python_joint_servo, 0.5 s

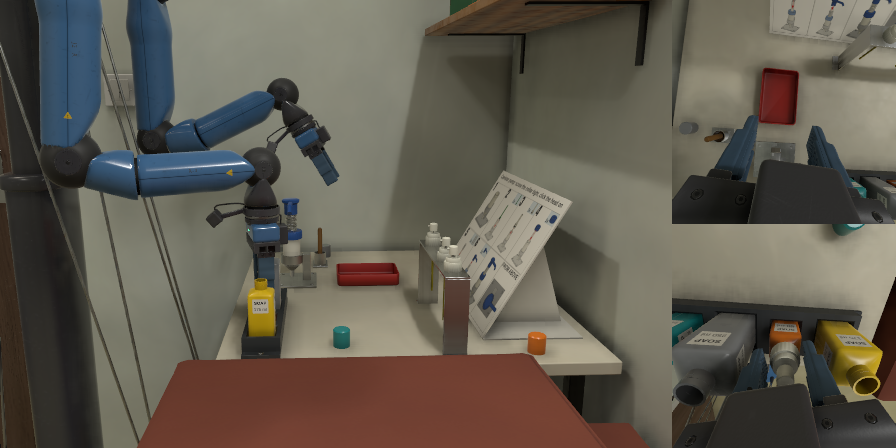R joints -15 -13 105 0 -92 0, 343 -144 101, 0 0 -100, 25 -97 0, 41. L joints -5 -8 124 0 -85 0, 480 181 259, 50 -5 -86, -9 -100 0, 56. Torso joints 829. Base. Camera 449 -1266 466, 3 98 -22, 100 -3 -1
right.servo_j([-0.261, -0.232, 1.833, 0.004, -1.597, 0.005])
right.gripper.move(0.041)
left.servo_j([-0.084, -0.139, 2.156, 0.003, -1.490, -0.008])
left.gripper.move(0.056)
torso.move(0.829)
base.move(0.000, 0.000, 0.000)

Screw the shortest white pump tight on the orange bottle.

right.servo_j([-0.261, -0.224, 1.825, 0.004, -1.608, -0.984])
left.servo_j([-0.084, -0.138, 2.154, 0.004, -1.490, -0.008])
